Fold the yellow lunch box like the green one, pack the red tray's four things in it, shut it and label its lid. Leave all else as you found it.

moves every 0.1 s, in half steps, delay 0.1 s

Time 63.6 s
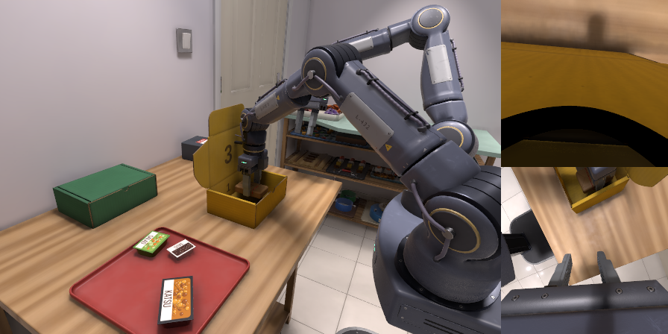C523 R544567482487596477434509574040e623484473 L503611455500600500549500587058e537512396

L500504497
hold
hold
hold
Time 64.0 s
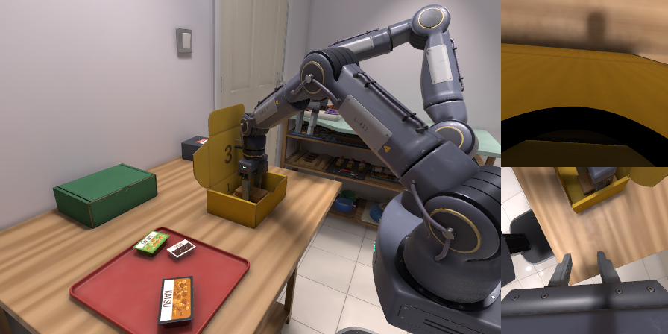C523 R544567482487596477434509574040e623484473 L503613454500600500549500587067e536513396

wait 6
L500454497
L501412494500500500515
L498392487
L491406472500504500500
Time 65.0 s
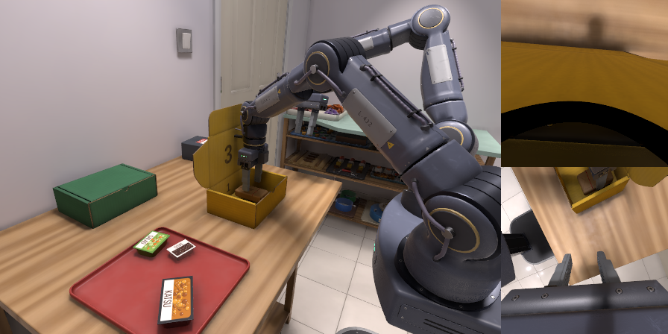C523 R545567482487596477434509574040e623484473 L502599454500600500549500587067e538505392

L479436441500510500500
L468472414500514500500
L461490400500516500500
L460494395500518500500
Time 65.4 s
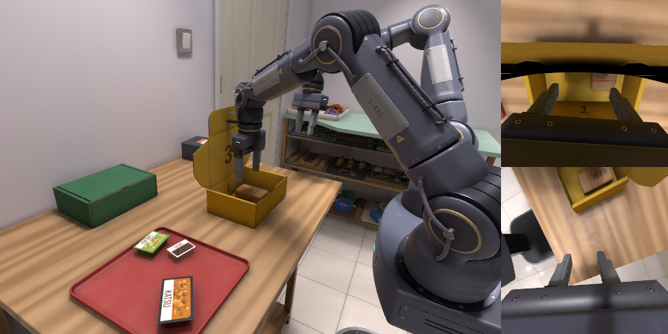C523 R544567482487596477434509574040e623484473 L496590438500600501557499582082e536496380

L462494399500518500500
L461492400498518501500
L462494399497518500500
L463494400499518498500
